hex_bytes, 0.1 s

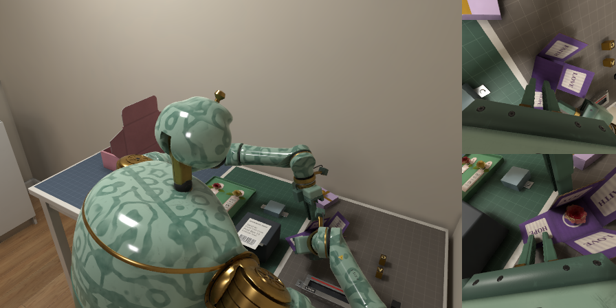R 235 762 780, -12 71 69, 98 0 17, 15. L 277 721 862, 25 94 -21, 32 -29 -90, 15. Base. Camera 779, 0 49 87, 100 -1 0

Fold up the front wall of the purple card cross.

800800800800800800DC78047F47F5800800800DF1800800800
